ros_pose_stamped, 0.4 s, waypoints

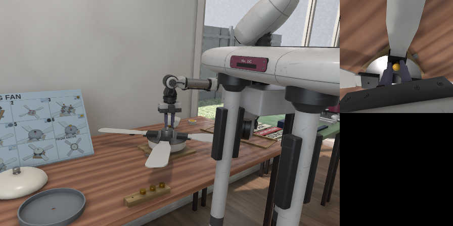R 603 142 105, 1 -2 -100, -15 -99 1, 20. Base. Camera -510 637 490, 88 -39 -25, -40 -92 4
pose: {position: {x: 0.6032, y: 0.1418, z: 0.1048}, orientation: {x: 0.997, y: -0.075, z: 0.007, w: 0.008}}
gripper: {position: 0.0201}
base: {forward: 0.0000, left: 0.0000, turn_left: 0.000}

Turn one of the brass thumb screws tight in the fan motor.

pose: {position: {x: 0.6034, y: 0.1425, z: 0.1049}, orientation: {x: 0.953, y: -0.302, z: 0.006, w: 0.007}}
gripper: {position: 0.0102}
